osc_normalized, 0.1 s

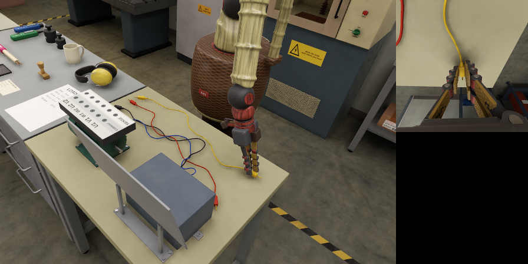R 435 428 32, -3 33 -94, -100 -9 0, 13. Camera 1095 699 757, -60 -47 -65, -67 74 7

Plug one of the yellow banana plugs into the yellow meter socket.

[0.031, -0.020, 0.045, 0.016, -0.013, -0.098, 1.00]
